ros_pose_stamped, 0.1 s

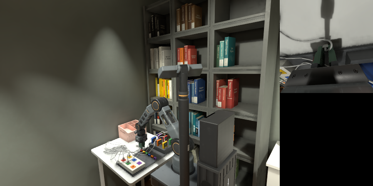R 497 -22 41, 0 0 -100, -1 -100 0, 15. Base. Camera -495 832 762, 74 -65 -18, -67 -74 -6
pose: {position: {x: 0.4970, y: -0.0225, z: 0.0414}, orientation: {x: 1.000, y: -0.003, z: 0.001, w: 0.002}}
gripper: {position: 0.0147}
base: {forward: 0.0000, left: 0.0000, turn_left: 0.000}

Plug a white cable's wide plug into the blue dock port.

pose: {position: {x: 0.4970, y: -0.0224, z: 0.0354}, orientation: {x: 1.000, y: -0.003, z: 0.001, w: 0.002}}
gripper: {position: 0.0137}
